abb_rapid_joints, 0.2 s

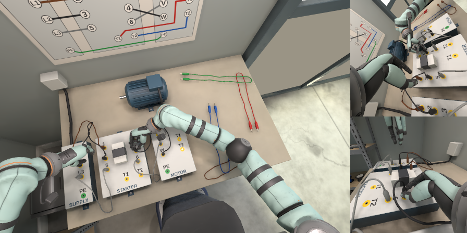R joints 71 9 -46 61 117 -74 22, 464 171 79, -62 36 -69, 51 86 0, 0, tips 15 32 104, 14 51 106, 5 38 52. L joints 42 90 -23 108 134 -76 -9, 459 321 178, 1 0 -100, -53 85 0, 10, tips 13 -23 104, 13 -55 106, 6 -37 62. Torso joints 232. Base. Camera 331 86 781, 30 -14 -94, -27 -96 6
T_ROB_R: MoveAbsJ [70.6,8.9,-46.1,61.1,117.0,-74.2,22.5], vmax, fine, tool0;
T_ROB_R: g_MoveTo 0.0;
T_ROB_R: Set_thumb [14.9,32.0,104.0];
T_ROB_R: Set_index [14.4,50.5,105.8];
T_ROB_R: Set_middle [5.5,37.9,52.2];
T_ROB_L: MoveAbsJ [42.3,89.7,-23.5,108.1,133.5,-76.1,-8.5], vmax, fine, tool0;
T_ROB_L: g_MoveTo 10.3;
T_ROB_L: Set_thumb [12.8,-22.9,104.4];
T_ROB_L: Set_index [12.7,-55.1,105.5];
T_ROB_L: Set_middle [5.6,-36.6,62.2];
Set_torso [231.9];
Set_base [0.0,0.0,0.0];

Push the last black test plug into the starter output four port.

T_ROB_R: MoveAbsJ [70.5,8.9,-46.2,61.2,116.9,-74.3,22.6], vmax, fine, tool0;
T_ROB_R: Set_thumb [14.9,31.0,104.0];
T_ROB_R: Set_index [13.8,52.1,105.8];
T_ROB_R: Set_middle [5.4,38.2,52.6];
T_ROB_L: g_MoveTo 10.2;
T_ROB_L: Set_thumb [12.7,-23.0,104.4];
T_ROB_L: Set_index [12.6,-54.9,105.5];
T_ROB_L: Set_middle [5.5,-36.6,62.4];
